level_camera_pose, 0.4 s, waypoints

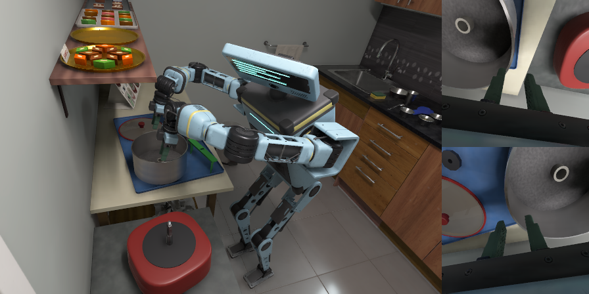R -253 688 1113, -25 96 -8, 33 1 -94, 32. L -170 683 875, -25 97 -8, 30 0 -95, 32. Base. Camera 870, 6 58 81, 99 -10 0
R437672528475596492533501406032 L457671469475597492530500405032 B500500500

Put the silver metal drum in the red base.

R436673529475596491532500405032 L457674471475597492531500405032
